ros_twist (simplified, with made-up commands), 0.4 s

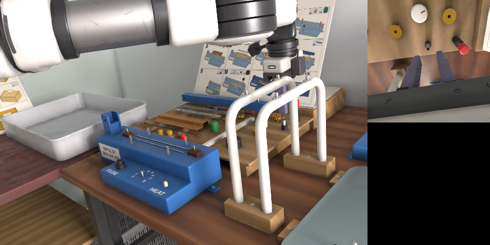R 844 -167 62, 1 -1 -100, 100 -5 1, 28. Base. Camera 113 -473 328, 71 62 -33, 60 -78 -15

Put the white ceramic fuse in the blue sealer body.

twist: {linear: {x: 0.003, y: 0.017, z: -0.045}, angular: {x: 0.02, y: 0.01, z: -0.02}}
gripper: {position: 0.028}
cmd_vel: {linear: {x: 0.000, y: 0.000}, angular: {z: 0.000}}
